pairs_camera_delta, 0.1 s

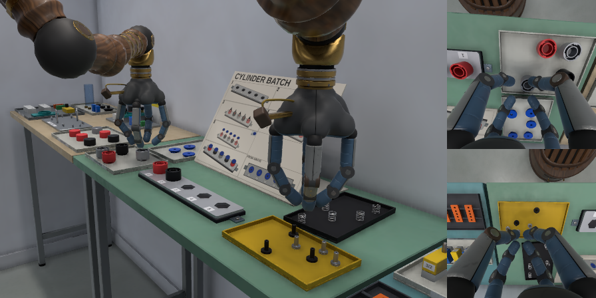R 141 78 704, -1 97 26, 15 -25 96, 18, tips 0 -19 179, 18 0 178, 0 19 179, -18 0 178. L -235 -29 1251, -1 97 25, -100 -3 8, 46, tips 0 33 179, 33 0 178, 0 -33 178, -33 0 179. Base. Camera 371, 1 -97 -26

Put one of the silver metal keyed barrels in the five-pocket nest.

R: position x=+0 y=+0 z=+0 rotation rx=+0.0 ry=+0.0 rz=+0.1 grip=+1 thumb thumb_x=+0 thumb_y=-1 thumb_z=+0 index index_x=+0 index_y=+0 index_z=+0 middle middle_x=+0 middle_y=+0 middle_z=+0 ring ring_x=+0 ring_y=+0 ring_z=+0 | L: position x=-7 y=+6 z=+15 rotation rx=+0.5 ry=+3.0 rz=+0.7 grip=-1 thumb thumb_x=+0 thumb_y=-1 thumb_z=+0 index index_x=+0 index_y=+0 index_z=+0 middle middle_x=+0 middle_y=+0 middle_z=+0 ring ring_x=+1 ring_y=+0 ring_z=+0 | base forward=+0 left=+0 turn_left=+0.0
